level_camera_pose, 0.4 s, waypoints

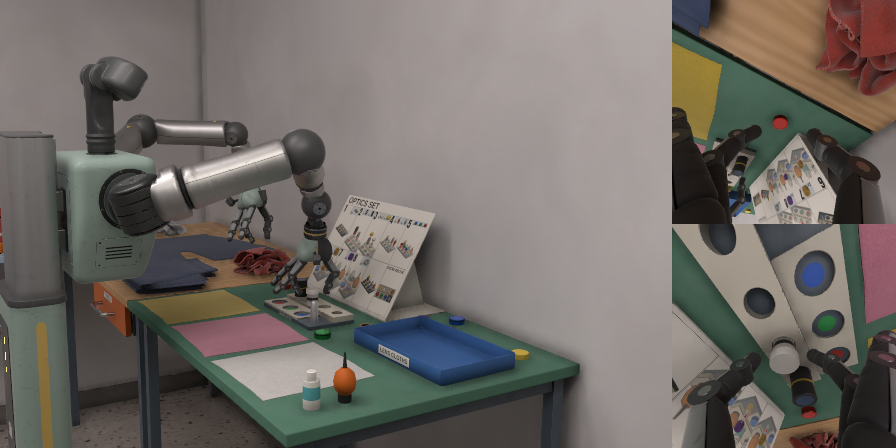R -58 506 1964, -4 98 17, -98 -1 -17, 53, tips 0 -36 145, 23 99 132, 0 34 147, -23 101 130. L -227 420 2258, 19 97 -12, 57 -1 82, 51, tips 0 35 145, 23 -102 129, 0 -34 147, -23 -102 129. Base. Camera 566, 0 17 99, 100 0 0
R485626741496598517402499483053t500500500i500500500m500500500r500500500 L443605815519597488557499582051t500500500i500500500m500500500r500500500 B500500500

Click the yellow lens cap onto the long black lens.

R486625741496598517402499483055t500499500i500503497r500501499 L443605815519597488557499582052t500501500
